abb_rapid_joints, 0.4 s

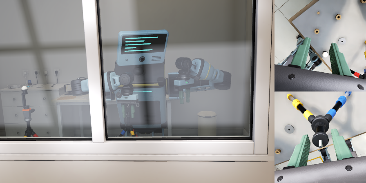R joints 132 17 -83 97 -79 99 -88, 474 -28 226, 0 0 -100, -19 -98 0, 40. L joints 136 58 -74 115 109 -112 104, 432 286 294, 1 1 -100, 68 -74 0, 36. Torso joints 329. Base. Camera 2051 221 643, -98 -12 -17, -11 99 -4
T_ROB_R: MoveAbsJ [132.1,17.2,-82.6,96.7,-79.2,99.2,-88.0], vmax, fine, tool0;
T_ROB_R: g_MoveTo 40.3;
T_ROB_L: MoveAbsJ [136.4,57.7,-73.7,114.6,108.6,-112.2,104.1], vmax, fine, tool0;
T_ROB_L: g_MoveTo 36.2;
Set_torso [328.7];
Set_base [0.0,0.0,0.0];

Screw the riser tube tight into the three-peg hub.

T_ROB_R: MoveAbsJ [129.3,16.9,-79.6,96.8,-81.4,101.6,-138.0], vmax, fine, tool0;
T_ROB_L: MoveAbsJ [136.1,57.8,-73.8,114.7,108.4,-112.0,104.0], vmax, fine, tool0;
Set_torso [330.8];
